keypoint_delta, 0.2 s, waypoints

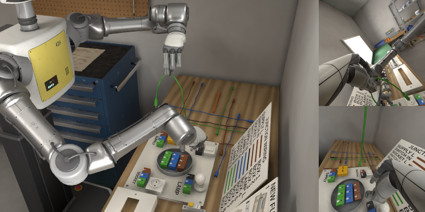R 82 803 915, -22 93 29, 80 0 60, 14, tips 15 30 134, 16 71 136, 7 47 80, -11 43 71. L 19 524 972, -4 94 -33, 11 33 94, 0, tips 19 -46 123, 22 -59 124, 7 -49 68, -11 -47 60. Base. Camera 966, -2 56 83, 100 3 0

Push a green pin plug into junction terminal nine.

R500500500496500497503500503t500500500i500500500m500499500r500500500 L496499490498500498497499498t502483492i501515492m500500500r500500500 B500500500
